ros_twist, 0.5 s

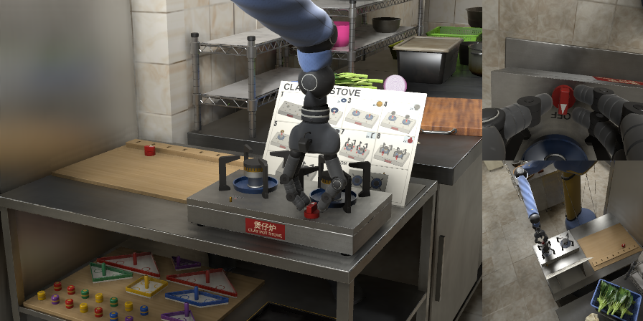R 206 -1000 890, -3 2 -100, 41 91 1, 24, tips 0 -24 176, 15 23 178, -15 23 178. Base. Camera -1323 -910 1450, 96 4 -29, 4 -100 -2

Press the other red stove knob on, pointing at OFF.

twist: {linear: {x: 0.053, y: 0.173, z: 0.045}, angular: {x: -0.01, y: 0.00, z: -0.20}}
gripper: {position: 0.028}
thumb: {thumb_x: 0.000, thumb_y: 0.000, thumb_z: 0.000}
index: {index_x: 0.000, index_y: 0.000, index_z: 0.000}
middle: {middle_x: 0.000, middle_y: 0.000, middle_z: 0.000}
cmd_vel: {linear: {x: 0.000, y: 0.000}, angular: {z: 0.002}}
